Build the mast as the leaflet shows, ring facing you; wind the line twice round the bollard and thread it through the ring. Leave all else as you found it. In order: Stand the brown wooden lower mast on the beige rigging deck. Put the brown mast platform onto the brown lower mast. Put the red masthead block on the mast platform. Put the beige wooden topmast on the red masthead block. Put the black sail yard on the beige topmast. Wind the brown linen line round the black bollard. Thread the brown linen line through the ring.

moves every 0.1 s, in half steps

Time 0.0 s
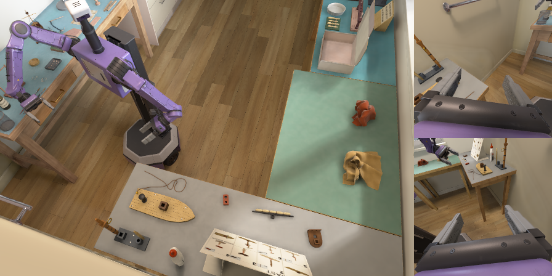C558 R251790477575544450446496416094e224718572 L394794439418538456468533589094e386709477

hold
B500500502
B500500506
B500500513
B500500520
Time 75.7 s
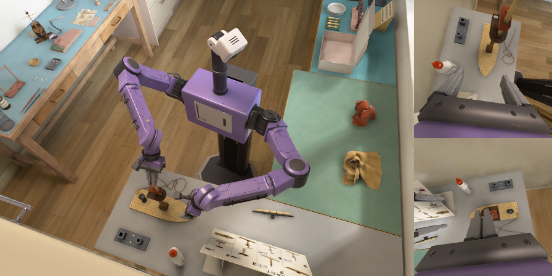C558 R428753355487588454404501528007e404694458 L461773338452587514529500596082e567732356

R498494499
hold
hold
hold
R500500500
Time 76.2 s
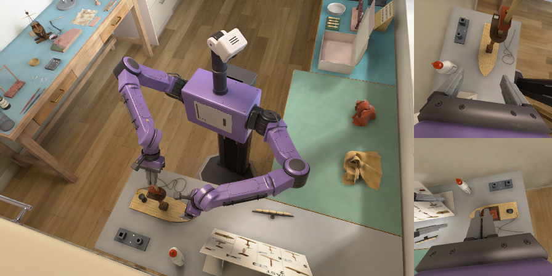C558 R428752355487588454404501528007e404694458 L461773338452587514529500596082e567732356

hold
hold
R500500500500500500522 L504502501502496499492
L508504502507494498500
R502498501 L521512506517484490500
R501496502 L535522509529474485500
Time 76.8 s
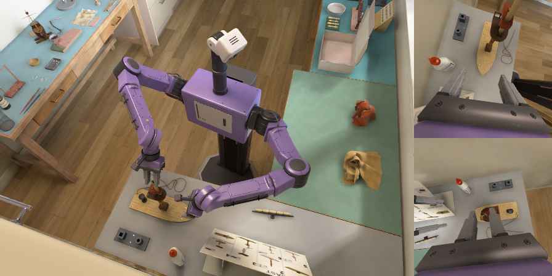C558 R428752355487588454404501528029e404694458 L463774338454587517523493597074e568732356

R502488507 L552534514544458474500
R503478511 L568544516555448465500
R505464520e506484522 L578550519560438454500
R504452526 L586554521558434445500
R493446533500498500500 L588554521552432437500
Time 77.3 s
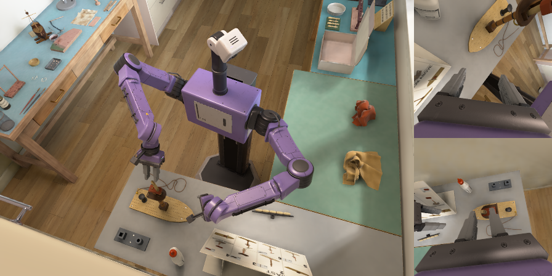C558 R429745359487588454404501528029e405692461 L479785342470588537472455585074e572734356

R478448538500494500500 L589554522545432431500
R452460539500490500500 L589554517536432425500
R426472538500486500500 L589554517527432420500
R401486538500482500500 L589554515516434417500
R386494538498478501500 L590554513506434415500
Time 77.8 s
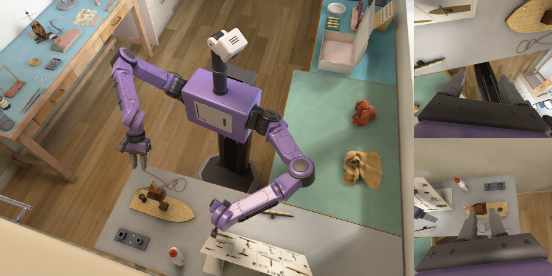C558 R415738367492588453402501518029e397694473 L499797346499587550414474543074e573733357

R380498541498478501500 L590554513495434416500
R378500540499478502500 L590554511485434415500
R380500539499478502500 L591554509474436419500
R387500534499478502500 L591556508465436420500e510504503
R405502531500482500500 L592556506455436426500e515506504
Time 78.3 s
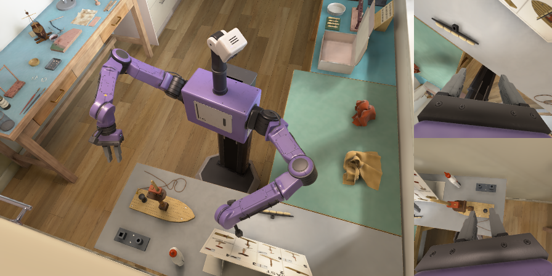C558 R388738376500587451400500501029e386705485 L519809348529585543407536492074e574732357

R425500524500486500500 L590556505448436432500
R453500514 L590554505437438440500
R473498507499496502500 L588554505431438447500
R491498504 L588554503425438455500
R498498501 L584554502420438464500
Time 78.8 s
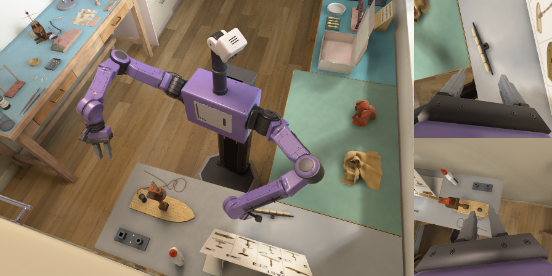C558 R380738379502587450400500496029e383709488 L539821349550584520446548431074e581734360

L580552503418440474500
L574548503422444481500
L564540502433452488500
L549532501446462494500
L531522500464476497500
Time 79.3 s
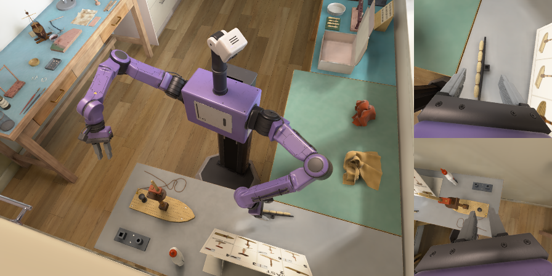C558 R380738379502587450400500496029e383709488 L554831349556582495483506402074e592740365

L516512500478486498500
hold
hold
hold
L502502501
L504504501
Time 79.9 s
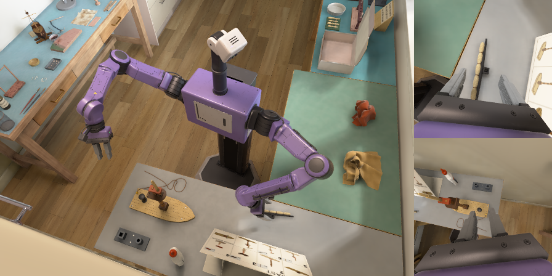C558 R380738379502587450400500496029e383709488 L555832349557582492487500401074e593741365

L511512499
L515520498500498500500
L522530495
L526536495500498500487
L528538495
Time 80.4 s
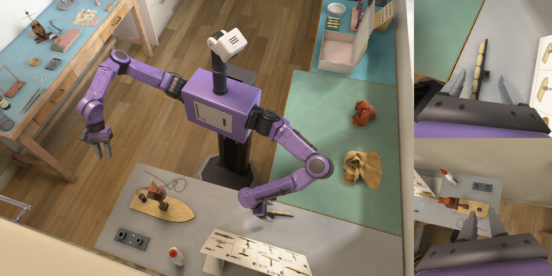C558 R380738379502587450400500496029e383709488 L558836349557582493488500401074e594743366

L526536496
L521528499
L515520500
L508512500
L504506499
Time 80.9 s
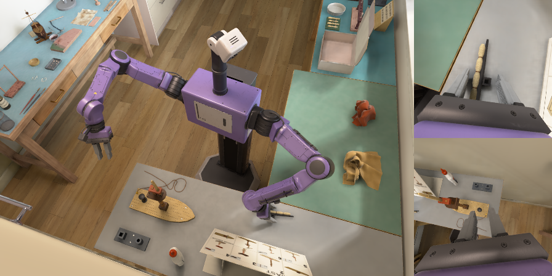C558 R380738379502587450400500496029e383709488 L563843348557582493488500401061e596745367

hold
hold
L500500500500500500462
hold
hold
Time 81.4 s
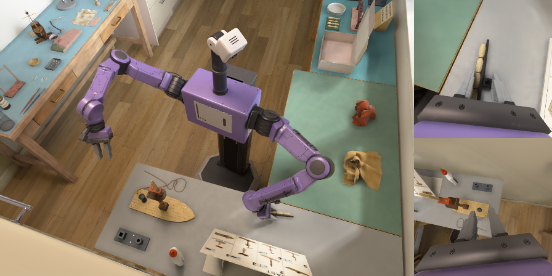C558 R380738379502587450400500496029e383709488 L563843348557582493488500401038e596745367

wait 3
L500496500
L500492500
L498478499
L496464501500502500500
L485444502500506500500
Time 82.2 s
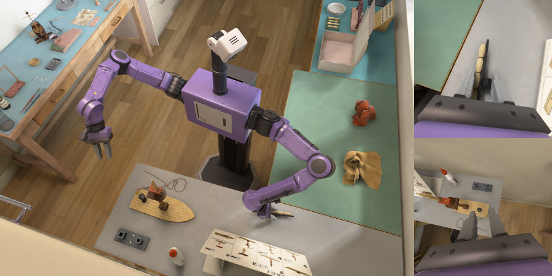C558 R380738379502587450400500496029e383709488 L563840348557582493488500401038e597745368

L470432503500512500500
L448424501500520500500
L429422502501526498500
L413424502501532498500
L402426503501536498500
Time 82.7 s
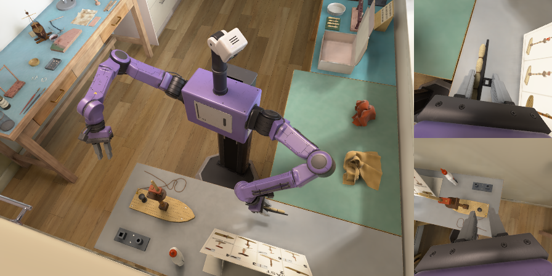C558 R380738379502587450400500496029e383709488 L551824349555582484472500404038e593737366

L394428501500538500500
L394428503500540500500
L395426505499540502500
L396424510500540500500
L399422515500540500500
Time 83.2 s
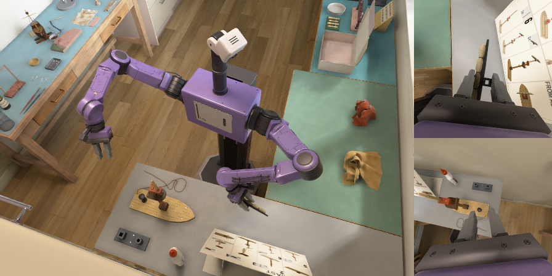C558 R380738379502587450400500496029e383709488 L530809349549582469447500415038e576725360

L400422519500540500500
L401420521500542500500
L401418523500542500500
L403420524500542500500
L401420521500542500500
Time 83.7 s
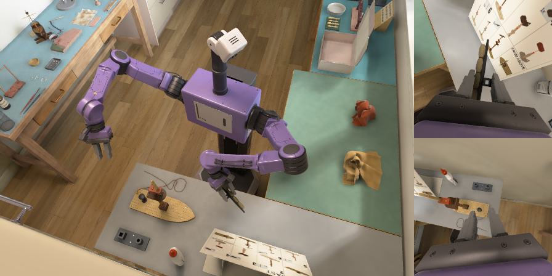C558 R380738379502587450400500496029e383709488 L507791354537581455423500436038e562714362

L400420519502542501500
L396420518501542502500
L396422516499542502500
L395424516499542502500
L395424516500542500500
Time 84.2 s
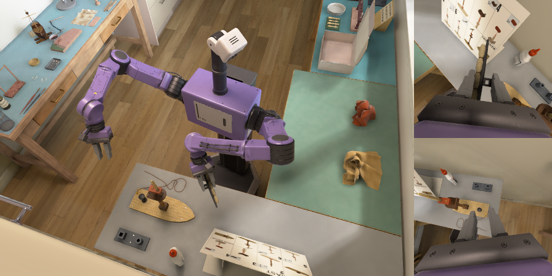C558 R380738379502587450400500496029e383709488 L482771359519581445406500467038e550705366

L395422516500542500500
L395422516500542500500
L395424516499540502500
L395424516499540502500
L395424516499542502500
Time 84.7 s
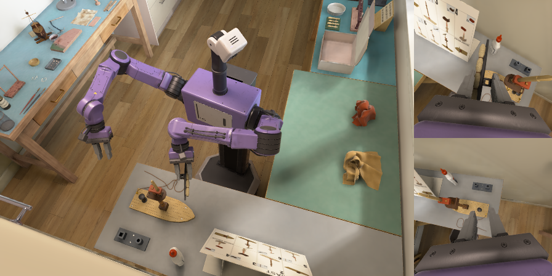C558 R380738379502587450400500496029e383709488 L458754362502582442400500498038e538700372

L397428514499540502500
L404434510499538502500
L419452501498530501500
L436470491498524501500
L457488484499516502500
